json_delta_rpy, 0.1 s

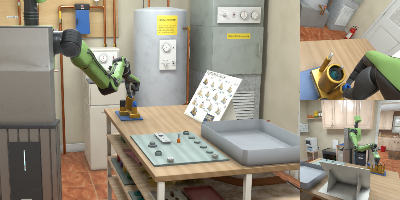R 631 -430 950, -1 0 -100, 70 -71 0, 4, tips 15 33 125, 16 59 126, 7 45 66, -10 41 59. Base. Camera -1958 -494 1401, 98 -2 -18, -2 -100 0

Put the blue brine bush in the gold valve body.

{"arm": {"grip": 0.00}}
